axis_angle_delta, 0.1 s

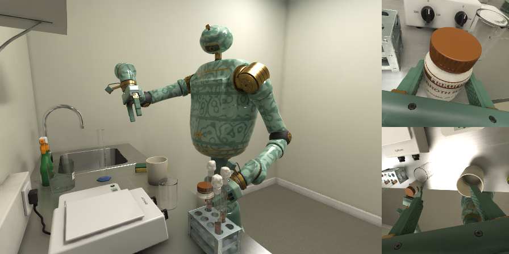R 456 -22 322, -7 37 -93, 5 -93 -37, 79. L 316 301 42, 87 -26 -41, -28 -96 0, 61. Camera 697 823 406, -52 -84 -15, -85 53 0

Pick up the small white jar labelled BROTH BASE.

right position: 0.1 0.1 0.0; rotation: -0.05 0.37 -0.93 16.7
left position: 0.0 0.0 -0.5; rotation: 0.11 0.99 0.00 1.0; gripper: 5.1
